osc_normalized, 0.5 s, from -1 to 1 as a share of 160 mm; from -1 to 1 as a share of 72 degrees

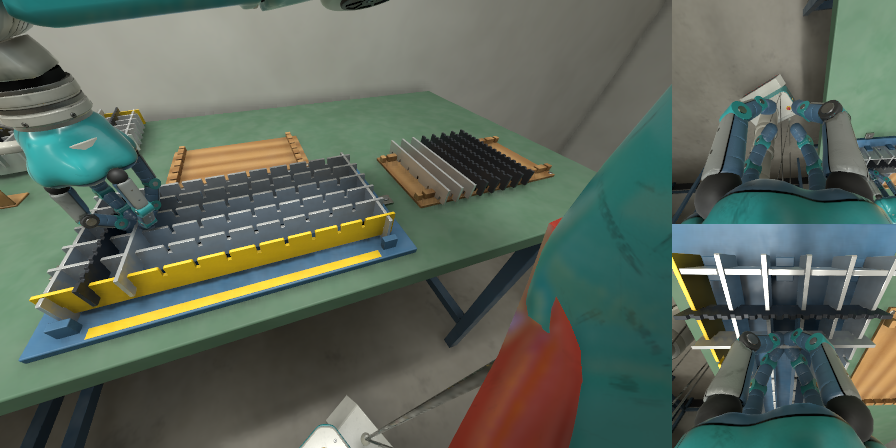R 467 -33 63, 2 -2 -100, 34 -94 3, 3, tips 0 -8 122, 8 0 122, 0 9 122, -9 0 122. L 381 373 165, 0 0 -100, 97 24 0, 27, tips 0 20 123, 20 0 123, 0 -20 123, -20 0 123. Base. Head -44 44. Camera 135 -57 269, 52 -50 -69, -70 -72 0

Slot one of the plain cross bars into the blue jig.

[-0.001, -0.002, 0.008, 0.000, 0.000, 0.000, 0.84, 0.000, -0.089, 0.036, 0.127, -0.006, 0.076, 0.000, 0.133, 0.067, -0.128, -0.006, 0.061, 0.000, 0.000, 0.000, 0.000, 0.000, 0.000, 0.56, 0.000, 0.000, 0.000, 0.000, 0.000, 0.000, 0.000, 0.000, 0.000, 0.000, 0.000, 0.000, 0.000, 0.000, 0.000, 0.000, 0.000]
